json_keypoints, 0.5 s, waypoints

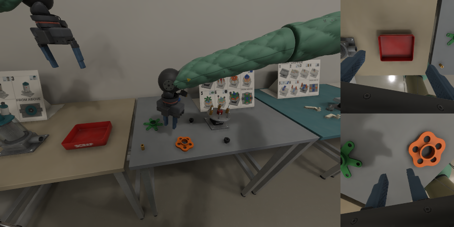R 544 95 99, 0 -1 -100, -37 -93 0, 34. L 555 524 342, 0 1 -100, 11 -99 -1, 110. Base. Camera 146 21 451, 80 15 -58, 19 -98 0
{"right": {"points": [543.2, 95.9, 218.5, 553.7, 120.5, 98.4, 533.6, 69.9, 98.6]}, "left": {"points": [554.5, 522.9, 462.1, 561.7, 459.0, 341.7, 547.4, 588.2, 342.5]}, "base": [0.0, 0.0, 0.000]}

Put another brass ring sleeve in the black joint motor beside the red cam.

{"right": {"points": [454.6, 207.7, 175.7, 459.0, 234.8, 55.8, 450.3, 181.1, 55.6]}, "left": {"points": [554.3, 522.7, 462.3, 561.6, 458.8, 341.9, 547.3, 588.0, 342.6]}}
